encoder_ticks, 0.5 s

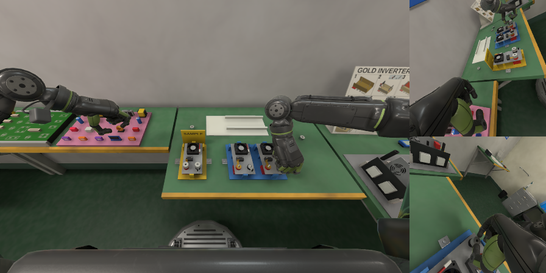R joints 101 50 -113 110 111 -105 -147, 335 -277 48, 0 0 -100, -90 -43 0, 7, tips 17 30 106, 18 61 107, 7 43 73, -10 41 65, -22 39 59. L joints 81 80 -70 111 108 -67 -26, 421 303 148, 0 0 -100, -57 82 0, 15, tips 17 -26 106, 17 -68 108, 6 -44 74, -10 -40 66, -21 -39 60. Torso joints 338. Base. Head 0 50. Camera 99 1 498, 64 0 -77, 0 -100 0
3195,2612,761,3296,3316,854,371,7,17,30,106,18,61,107,7,43,73,-10,41,65,-22,39,59,2970,2953,1253,3306,3277,1280,1754,15,17,-26,106,17,-68,108,6,-44,74,-10,-40,66,-21,-39,60,338,0,0,2048,2047,2617

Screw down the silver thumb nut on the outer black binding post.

3198,2785,761,3241,3500,1090,849,0,18,37,104,20,53,104,7,43,67,-10,41,59,-21,40,55,2969,2953,1253,3306,3277,1281,1754,15,17,-26,106,17,-68,108,6,-44,74,-10,-40,66,-21,-39,59,339,0,0,2048,2047,2617
